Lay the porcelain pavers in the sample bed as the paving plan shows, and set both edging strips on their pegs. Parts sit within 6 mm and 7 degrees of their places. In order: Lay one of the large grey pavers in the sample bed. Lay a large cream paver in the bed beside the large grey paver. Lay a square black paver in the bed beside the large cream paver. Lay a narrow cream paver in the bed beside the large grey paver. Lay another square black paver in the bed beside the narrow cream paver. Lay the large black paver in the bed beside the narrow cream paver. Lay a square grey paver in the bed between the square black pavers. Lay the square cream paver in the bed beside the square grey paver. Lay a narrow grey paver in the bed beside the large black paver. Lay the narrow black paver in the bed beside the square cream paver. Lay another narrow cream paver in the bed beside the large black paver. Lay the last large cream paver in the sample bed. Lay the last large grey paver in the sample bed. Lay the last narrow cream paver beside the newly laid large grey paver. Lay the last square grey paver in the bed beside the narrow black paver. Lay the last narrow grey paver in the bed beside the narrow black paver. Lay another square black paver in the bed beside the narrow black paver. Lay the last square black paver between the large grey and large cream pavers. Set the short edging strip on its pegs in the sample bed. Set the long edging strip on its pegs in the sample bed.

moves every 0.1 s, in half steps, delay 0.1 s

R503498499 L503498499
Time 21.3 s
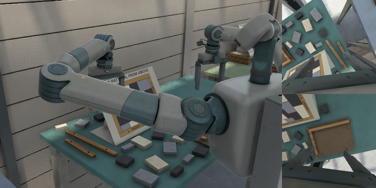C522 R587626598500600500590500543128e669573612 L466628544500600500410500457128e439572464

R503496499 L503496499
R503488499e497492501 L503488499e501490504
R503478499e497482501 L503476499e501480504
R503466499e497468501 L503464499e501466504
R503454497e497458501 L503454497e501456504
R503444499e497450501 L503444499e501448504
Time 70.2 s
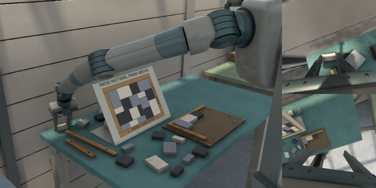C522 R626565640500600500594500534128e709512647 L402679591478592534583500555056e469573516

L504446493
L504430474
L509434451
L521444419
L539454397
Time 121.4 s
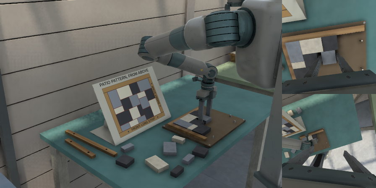C522 R626565640500600500594500534128e709512647 L588676611500600500568500573061e513575589

L500490500485500514500
L502486501479500519500
L503484499479500521500
L495488490484500516500
L487492481
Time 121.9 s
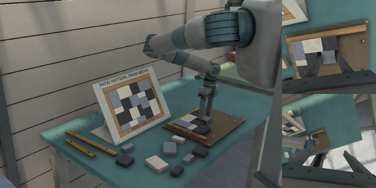C522 R626565640500600500594500534128e709512647 L588675611491599490567514573061e520573594

L480496477e489492496
L480498477e482494492
L485498483e485496493
Le492496498
hold
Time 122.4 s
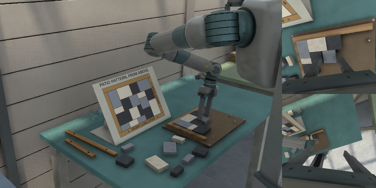C522 R626565640500600500594500534128e709511647 L585674608487598487567519572062e520572594

hold
hold
hold
L503474503
L507450511501500498511
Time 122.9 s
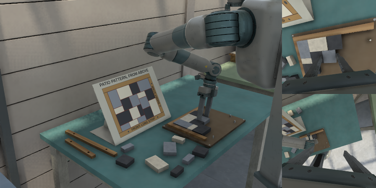C522 R626565640500600500594500534128e709512647 L585674607487598486567519572061e520571594

L516432535
L519436560503500497500
L507448592503500497500
L485464613505498497500
L459472623505498497500
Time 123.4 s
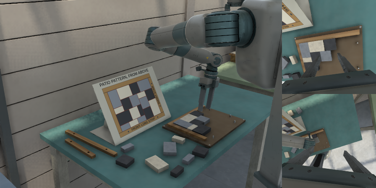C522 R626565640500600500594500534128e709511647 L588663616488599487567517572072e522565597

L439474619506498495500
L424470614506500495500
L414466607506500495500e482472496
L409464601506500495500
L407460596506498495500
